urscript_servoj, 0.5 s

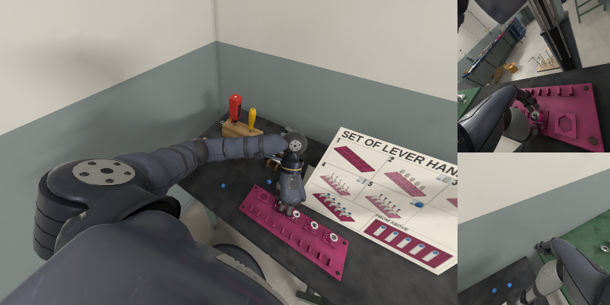R joints 52 62 -13 56 71 -71 36, 617 -614 1127, 38 57 -73, 70 -69 -17, 96, tips 15 -12 123, 21 106 124, 4 106 125, -13 107 122, -28 104 102. L joints 48 19 -60 97 90 -97 -75, 371 5 923, -2 -2 -100, 81 58 -3, 27, tips 15 -26 125, 25 -66 125, 5 -69 125, -10 -42 57, -22 -41 51. Torso joints 754. Base. Head 35 52. Camera 112 43 1458, 50 35 -79, 57 -82 0
servoj([0.9078, 1.0868, -0.2183, 0.9784, 1.2474, -1.2398, 0.6366]) # right
rq_move(0) # right
set_thumb([0.015, -0.012, 0.123]) # right
set_index([0.021, 0.106, 0.124]) # right
set_middle([0.004, 0.106, 0.125]) # right
set_ring([-0.013, 0.107, 0.122]) # right
set_little([-0.028, 0.104, 0.102]) # right
servoj([0.8371, 0.3372, -1.0537, 1.6963, 1.5642, -1.6843, -1.3083]) # left
rq_move(184) # left
set_thumb([0.015, -0.026, 0.125]) # left
set_index([0.025, -0.066, 0.125]) # left
set_middle([0.005, -0.069, 0.125]) # left
set_ring([-0.010, -0.042, 0.057]) # left
set_little([-0.022, -0.041, 0.051]) # left
set_torso([0.754])
set_base([0.000, 0.000, 0.0000])
set_head([0.6106, 0.9097])

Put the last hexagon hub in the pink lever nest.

servoj([0.9039, 1.0880, -0.2174, 0.9845, 1.2475, -1.2391, 0.6408]) # right
servoj([0.8716, 0.4530, -0.9605, 1.8072, 1.6377, -1.6745, -1.1490]) # left
rq_move(115) # left
set_thumb([0.015, -0.013, 0.125]) # left
set_index([0.024, -0.081, 0.125]) # left
set_middle([0.006, -0.080, 0.125]) # left
set_ring([-0.010, -0.041, 0.065]) # left
set_little([-0.021, -0.039, 0.058]) # left
set_base([0.000, 0.000, 0.0001])
